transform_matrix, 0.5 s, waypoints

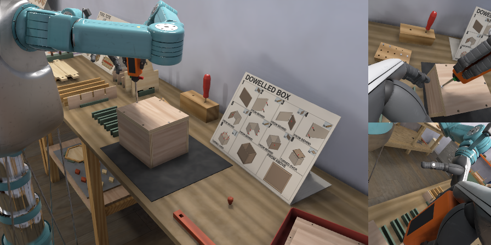R 377 -272 300, -2 7 -100, 12 99 7, 34, tips 3 21 122, 21 69 124, 4 72 127. L 370 -162 288, -62 -58 -52, -78 37 51, 96, tips 16 13 123, 21 -104 125, 4 -106 126. Base. Camera -672 -934 739, 80 35 -48, 41 -91 1
right matrix: -0.992 0.123 -0.023 0.377 0.121 0.990 0.074 -0.272 0.032 0.070 -0.997 0.300; gripper: 0.034; thumb: 0.003 0.021 0.122; index: 0.021 0.069 0.124; middle: 0.004 0.072 0.127
left matrix: 0.106 -0.777 -0.620 0.370 -0.725 0.367 -0.583 -0.162 0.680 0.512 -0.525 0.288; gripper: 0.096; thumb: 0.016 0.013 0.123; index: 0.021 -0.104 0.125; middle: 0.004 -0.106 0.126
base: 0.000 0.000 0.000

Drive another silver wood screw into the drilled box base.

right matrix: -0.990 0.130 -0.044 0.376 0.127 0.989 0.075 -0.275 0.053 0.068 -0.996 0.281; gripper: 0.019; thumb: 0.018 0.058 0.111; index: 0.020 0.052 0.119; middle: 0.005 0.052 0.120
left matrix: 0.107 -0.776 -0.621 0.372 -0.726 0.366 -0.583 -0.163 0.680 0.513 -0.524 0.287; thumb: 0.015 0.013 0.123; index: 0.021 -0.106 0.125; middle: 0.004 -0.107 0.126
